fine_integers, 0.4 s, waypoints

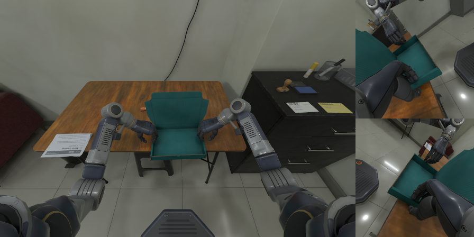R 484 -150 60, -5 2 -100, -1 100 2, 20, tips 15 29 124, 21 63 125, 4 64 124, -13 65 121, -28 68 109. L 471 151 61, -3 -2 -100, -9 100 -2, 22, tips 15 -28 124, 21 -65 125, 4 -66 126, -12 -66 121, -27 -68 109. Base. Head 0 48. Camera 107 0 639, 67 0 -74, 0 -100 0
48438,-14987,5970,178,-30960,-243,1996,1517,2876,12400,2090,6315,12468,403,6429,12419,-1272,6537,12113,-2762,6826,10916,47150,15064,6115,1411,-31072,323,2247,1465,-2823,12428,2094,-6542,12527,421,-6597,12584,-1208,-6563,12144,-2748,-6770,10869,0,0,0,5,8383

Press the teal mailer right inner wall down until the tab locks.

48565,-15082,5980,160,-30903,-39,2381,1530,2849,12405,2090,6813,12659,406,6713,12723,-1271,6527,12113,-2729,6781,10913,47142,15114,6034,1401,-30885,72,2904,1478,-2886,12391,2091,-6498,12581,322,-7893,12984,-1207,-6598,12061,-2737,-6710,10867,-3,-5,-1,-21,8390
